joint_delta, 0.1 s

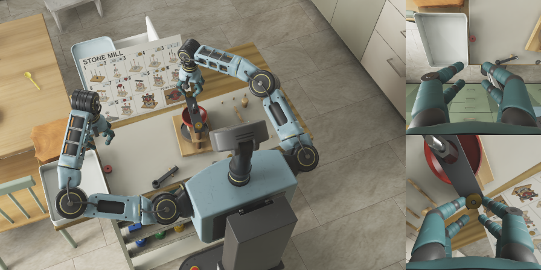R joints 115 1 -124 50 -50 84 163, 577 -40 190, 0 0 -100, 55 83 0, 23, tips 18 -19 131, 19 20 132, -19 17 130, -19 -15 130. L joints 122 73 -91 103 -72 116 -55, 403 360 300, 0 -1 -100, 0 -100 1, 31, tips 19 23 131, 19 -24 131, -19 -24 131, -19 24 131. Torso joints 714. Base. Camera -532 362 1649, 51 -21 -83, -37 -93 1

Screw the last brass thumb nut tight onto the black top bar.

R493495508490492505441498t500501499i500499500m500500500r500500500 L500500500500500500500501t500500500i500500500m500500500r500500500 B500500500
